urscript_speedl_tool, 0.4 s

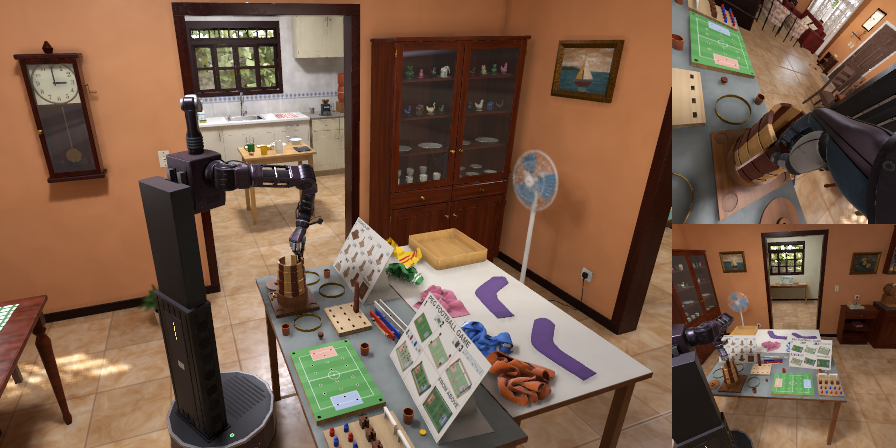R -175 892 1835, 6 100 -1, -49 2 -87, 3, tips 15 34 104, 18 51 104, 3 49 102, -9 34 56, -18 33 50. Base. Camera 1127, -1 38 93, 100 2 0

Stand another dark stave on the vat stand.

speedl(in_tool([0.001, 0.015, 0.001, 0.00, 0.00, 0.00]), a=5)
rq_move(255)
set_thumb([0.000, 0.000, 0.000])
set_index([0.000, 0.000, 0.000])
set_middle([0.000, 0.000, 0.000])
set_ring([0.000, 0.000, 0.000])
set_little([0.000, 0.000, 0.000])
set_base([0.000, 0.000, 0.000])
